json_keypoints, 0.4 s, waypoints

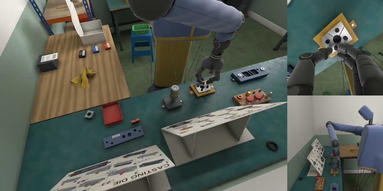R 435 121 55, 1 0 -100, -41 -91 0, 14, tips 0 -19 177, 15 18 178, -15 17 178. Base. Camera 1044 -218 721, -60 -5 -80, -1 100 -5
{"arm": {"points": [434.1, 121.2, 174.7, 442.1, 136.4, 54.7, 428.1, 105.2, 54.7], "thumb": [0.0, -19.1, 176.7], "index": [15.2, 18.3, 178.2], "middle": [-15.2, 16.7, 177.9]}, "base": [0.0, 0.0, 0.000]}

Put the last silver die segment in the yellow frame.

{"arm": {"points": [434.1, 121.2, 198.8, 449.0, 152.0, 78.8, 421.0, 89.6, 78.8], "thumb": [0.0, -40.3, 176.8], "index": [15.2, 37.8, 178.2], "middle": [-15.2, 37.6, 178.0]}}
